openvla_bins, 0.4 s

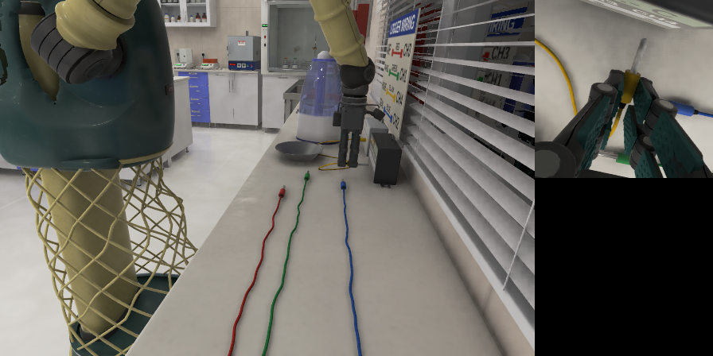R 222 -51 903, -1 93 37, -20 36 -91, 12. Base. Camera 1243, 1 -93 -38

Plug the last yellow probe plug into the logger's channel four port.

134 131 128 128 128 128 0 128 128 128
